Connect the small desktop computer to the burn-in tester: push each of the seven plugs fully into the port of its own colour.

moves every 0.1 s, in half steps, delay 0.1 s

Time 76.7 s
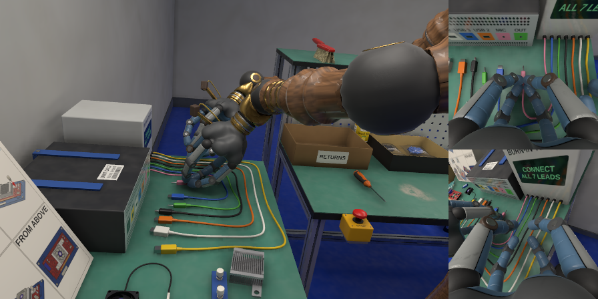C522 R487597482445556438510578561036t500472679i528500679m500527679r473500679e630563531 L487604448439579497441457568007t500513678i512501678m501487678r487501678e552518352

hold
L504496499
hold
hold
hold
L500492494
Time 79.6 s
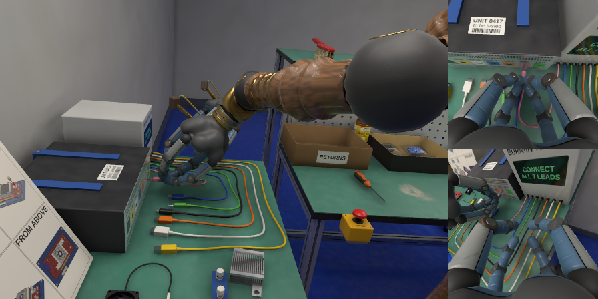C522 R487597482445556438510578561036t500472679i528500679m500527679r473500679e630563531 L473597437436577495441454566007t500513678i512501678m501487678r487501678e550514344

L498498499
L498498499
L497498497
L495498497
L495498497
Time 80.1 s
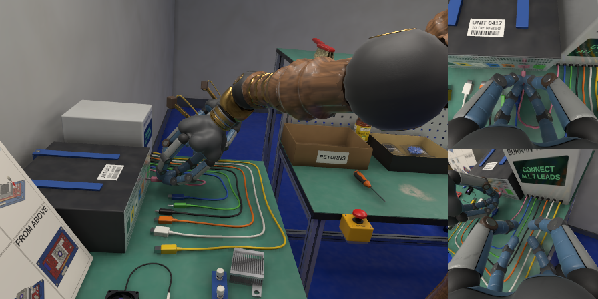C522 R487597482445556438510578561036t500472679i528500679m500527679r473500679e630563531 L472597437436577495441454566006t500513678i512500678m501487678r487500678e550514345

L495498497
L493498498
L491496498
L491494496
L490494494
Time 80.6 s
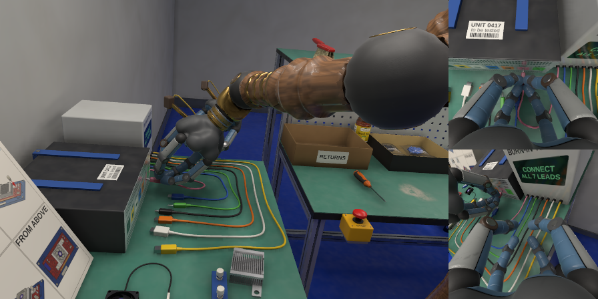C522 R488597482445556438510578561036t500472679i528500679m500527679r473500679e630563531 L471597437436577496441455566007t500513678i512500678m500486678r486499678e550514345

L488496495
L489498497
L488496495
L486496493
L484496494
